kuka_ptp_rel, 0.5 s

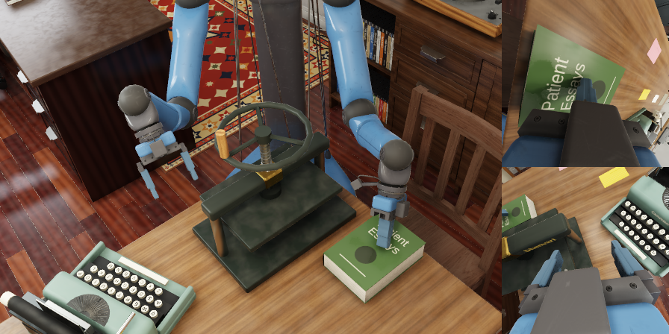R joints 4 44 99 28 -109 -19, 690 -160 249, 50 41 -76, 56 -83 -7, 94. L joints 17 34 85 15 -89 46, 703 348 77, 54 -9 -84, 71 -47 52, 0. Torso joints 519. Camera 1570 266 1247, -68 -18 -71, -14 98 -11

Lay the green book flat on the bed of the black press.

R: PTP_REL {A1 -0.02, A2 0.02, A3 -0.06, A4 -0.03, A5 0.02, A6 0.00}
L: PTP_REL {A1 6.41, A2 -9.24, A3 15.82, A4 3.04, A5 -7.83, A6 -3.62}
